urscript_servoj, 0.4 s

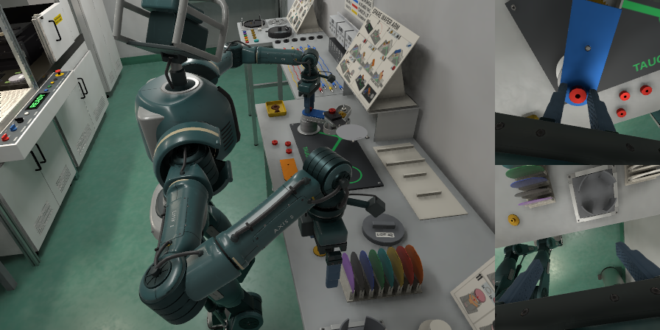R joints 99 99 -75 120 102 -111 24, 284 -445 263, 0 0 -100, -1 -100 0, 110. L joints 79 67 -83 87 -94 87 163, 477 417 107, 0 -1 -100, -61 -79 1, 31. Torso joints 440. Base. Camera 137 -890 837, 4 80 -60, 99 -11 -9
servoj([1.7276, 1.7248, -1.3022, 2.1022, 1.7725, -1.9409, 0.4193]) # right
rq_move(0) # right
servoj([1.3838, 1.1621, -1.4513, 1.5264, -1.6355, 1.5129, 2.8460]) # left
rq_move(182) # left
set_torso([0.440])
set_base([0.000, 0.000, 0.0000])

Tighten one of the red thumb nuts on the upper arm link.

servoj([1.3833, 1.1637, -1.4513, 1.5305, -1.6355, 1.5127, 2.8483]) # left
rq_move(234) # left
set_base([0.000, 0.000, -0.0001])
